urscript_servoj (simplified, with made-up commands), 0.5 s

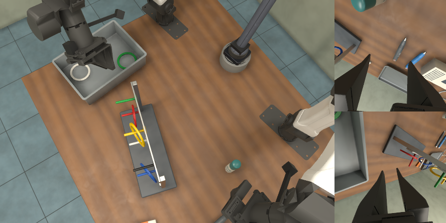R joints 4 9 91 67 56 -6, 375 -188 163, 16 56 -81, -30 81 50, 25. L joints -15 3 101 63 71 -11, 359 329 128, 29 -26 -92, 1 96 -27, 75. Camera 518 208 845, -24 -25 -94, -74 67 1
right: servoj([0.0701, 0.1530, 1.5799, 1.1633, 0.9860, -0.1131])
right: rq_move(170)
left: servoj([-0.2567, 0.0516, 1.7574, 1.1067, 1.2398, -0.1858])
left: rq_move(0)

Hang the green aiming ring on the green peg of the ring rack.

right: servoj([0.0516, -0.1456, 1.9281, 1.1119, 1.3039, -0.1877])
